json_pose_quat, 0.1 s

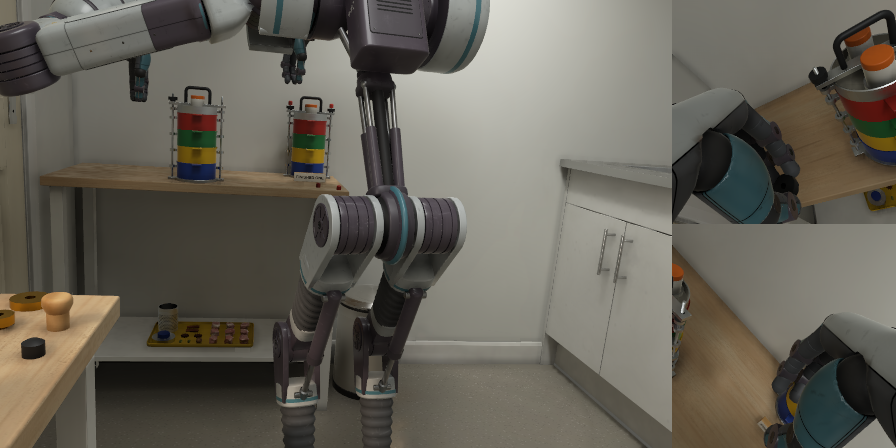R 612 21 1118, 0 0 -100, 98 21 0, 35, tips 21 31 153, 34 86 155, 9 86 154. L 565 472 1033, 1 0 -100, -100 -7 -1, 16, tips 21 -38 153, 34 -73 155, 8 -76 154. Base. Camera -1094 407 1023, 93 -30 -20, -29 -95 7
{"right": {"position": [0.612, 0.021, 1.118], "rotation": [0.001, -0.629, -0.777, 0.001], "gripper": 0.035, "thumb": [0.021, 0.031, 0.153], "index": [0.034, 0.086, 0.155], "middle": [0.009, 0.086, 0.154]}, "left": {"position": [0.565, 0.472, 1.033], "rotation": [0.004, -0.733, 0.681, -0.002], "gripper": 0.016, "thumb": [0.021, -0.038, 0.153], "index": [0.034, -0.073, 0.155], "middle": [0.008, -0.076, 0.154]}, "base": [0.000, 0.000, 0.000]}

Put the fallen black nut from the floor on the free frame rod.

{"right": {"position": [0.612, 0.021, 1.119], "gripper": 0.034}, "left": {"position": [0.580, 0.455, 1.082], "rotation": [-0.001, -0.721, 0.693, -0.006], "gripper": 0.001, "thumb": [0.023, -0.053, 0.149], "index": [0.032, -0.064, 0.152], "middle": [0.009, -0.070, 0.151]}}
